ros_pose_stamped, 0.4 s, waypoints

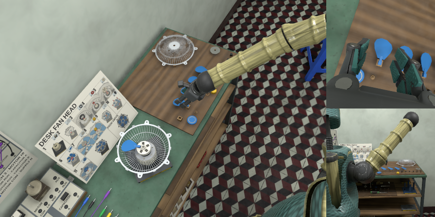R 760 -221 109, 49 12 -86, 24 -97 1, 58. Base. Camera 247 274 1201, 43 -30 -85, -71 -70 -11
pose: {position: {x: 0.7601, y: -0.2214, z: 0.1089}, orientation: {x: -0.958, y: -0.119, z: -0.260, w: 0.029}}
gripper: {position: 0.0575}
base: {forward: 0.0000, left: 0.0000, turn_left: 0.000}

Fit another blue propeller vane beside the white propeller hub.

pose: {position: {x: 0.7613, y: -0.2359, z: 0.1021}, orientation: {x: -0.959, y: -0.112, z: -0.258, w: 0.024}}
